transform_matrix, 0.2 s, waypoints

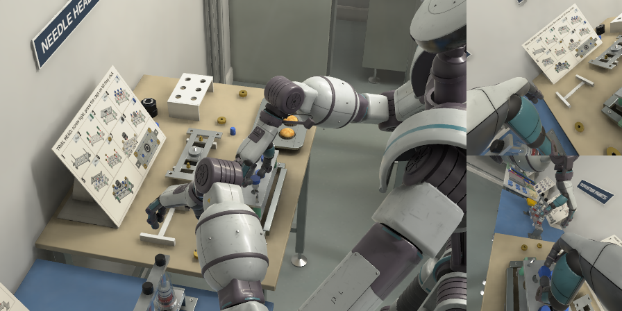R 491 -75 135, 4 3 -100, 48 88 5, 11, tips 24 35 133, 26 78 135, 9 55 79. L 588 174 164, 0 1 -100, -100 7 0, 119, tips 22 14 152, 30 -130 153, 6 -130 155. Base. Camera 41 1201 1349, 28 -72 -64, -94 -35 -3
right matrix: -0.876 0.480 0.042 0.491 0.482 0.876 0.033 -0.075 -0.021 0.049 -0.999 0.135; gripper: 0.011; thumb: 0.024 0.035 0.133; index: 0.026 0.078 0.135; middle: 0.009 0.055 0.079
left matrix: -0.074 -0.997 0.000 0.588 -0.997 0.074 0.007 0.174 -0.007 0.001 -1.000 0.164; gripper: 0.119; thumb: 0.022 0.014 0.152; index: 0.030 -0.130 0.153; middle: 0.006 -0.130 0.155
base: 0.000 0.000 0.000

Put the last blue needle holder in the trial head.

right matrix: -0.876 0.481 0.042 0.491 0.482 0.876 0.033 -0.075 -0.021 0.049 -0.999 0.129; gripper: 0.000; thumb: 0.024 0.040 0.131; index: 0.027 0.072 0.133; middle: 0.009 0.056 0.080
left index: 0.030 -0.130 0.154; middle: 0.006 -0.131 0.155
